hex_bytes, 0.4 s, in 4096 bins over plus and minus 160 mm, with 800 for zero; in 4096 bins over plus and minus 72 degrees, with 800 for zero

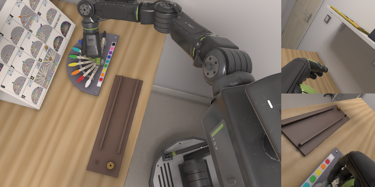R -181 994 556, 1 100 0, -1 0 -100, 7, tips 18 31 107, 18 61 109, 7 45 63, -10 43 56, -22 42 51. L -167 623 -102, -80 35 48, 51 -3 86, 96, tips 15 12 123, 21 -106 124, 4 -106 125, -13 -107 122, -28 -104 102. Base. Camera 1035, -1 93 37, 100 1 0

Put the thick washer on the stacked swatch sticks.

800800800800800800E9F7F87798437EE88282E800800800800800800800800800800800800800800800000800800800800800800800800800800800800800800800800800800
